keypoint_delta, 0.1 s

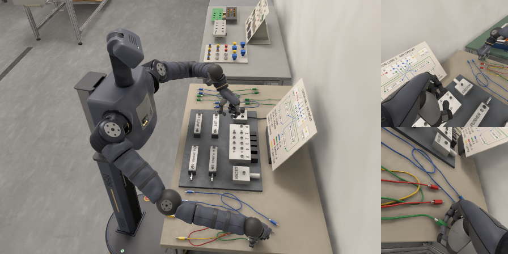R 212 1240 682, -1 98 -19, 49 17 86, 2, tips 19 33 107, 18 55 109, 7 44 63, -10 43 57, -22 41 52. L 137 980 1173, -16 94 -30, -89 0 45, 11, tips 17 -28 106, 18 -66 108, 6 -44 74, -10 -40 66, -21 -39 60. Base. Camera 1250, -3 66 75, 100 4 0

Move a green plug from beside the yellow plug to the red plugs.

R500503500502501504498499496t500502499i500496498m500500500r500500499l500500500 L500500500496500502504500498t500501500i500500500m500500501r500500500l500500501 B500500500
